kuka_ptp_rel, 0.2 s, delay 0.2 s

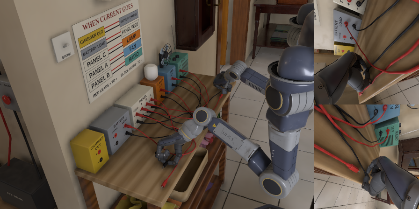R joints -30 -1 45 108 -26 -67 -11, 416 -401 0, -12 -53 -84, 97 -23 0, 2, tips 17 35 106, 18 59 108, 6 43 74, -10 40 66, -21 39 60. L joints -45 3 28 105 -39 -77 5, 453 222 0, 0 54 -84, -100 0 0, 3, tips 17 -33 107, 18 -58 108, 7 -44 74, -10 -40 66, -21 -39 59. Torso joints 554. Base. Camera 61 919 757, 43 -74 -52, -88 -46 -7

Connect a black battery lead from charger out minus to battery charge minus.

R: PTP_REL {A1 0.42, A2 1.24, A3 0.22, A4 1.42, A5 0.09, A6 -1.65, A7 -1.94}
R: GRIP(0.0)
R: SET_thumb({thumb_x 1.0, thumb_y 2.2, thumb_z -1.8})
R: SET_index({index_x 1.0, index_y -1.6, index_z -0.8})
R: SET_middle({middle_x 0.1, middle_y 0.1, middle_z -2.3})
R: SET_ring({ring_x 0.0, ring_y 0.6, ring_z -1.7})
R: SET_little({little_x 0.0, little_y 1.6, little_z -1.7})
L: PTP_REL {A1 0.31, A2 1.02, A3 0.00, A4 1.51, A5 0.03, A6 -1.61, A7 -1.88}
L: GRIP(0.4)
L: SET_thumb({thumb_x 1.1, thumb_y -1.9, thumb_z -1.9})
L: SET_index({index_x 0.5, index_y 3.2, index_z -0.8})
L: SET_middle({middle_x 0.0, middle_y -0.1, middle_z -2.3})
L: SET_ring({ring_x 0.0, ring_y -0.6, ring_z -1.7})
L: SET_little({little_x -0.1, little_y -1.2, little_z -0.4})
